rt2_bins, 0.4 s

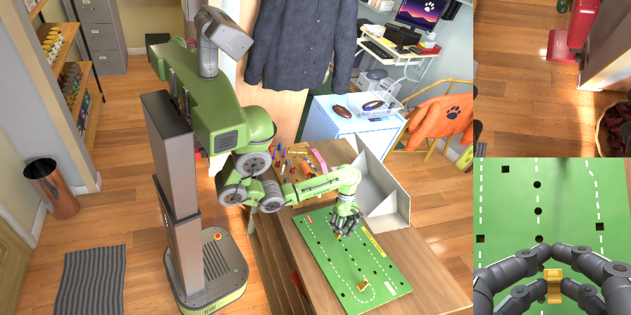R 440 -420 112, -7 -41 -91, -99 17 0, 0, tips 18 -7 146, 18 6 146, -18 13 147, -18 -11 147. L 138 679 314, 8 49 -87, 99 -17 0, 126, tips 18 74 147, 18 -74 147, -18 -74 147, -18 74 147. Base. Camera -280 -704 1093, 38 61 -70, 88 -47 6

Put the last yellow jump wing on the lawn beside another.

0 92 63 130 129 128 130 255 128 128 128 128 128 128 128 128 128 128 128 128 128 128 128 128 128 128 0 128 128 128 128 128 128 128 128 128 128 128 128 128 128 128
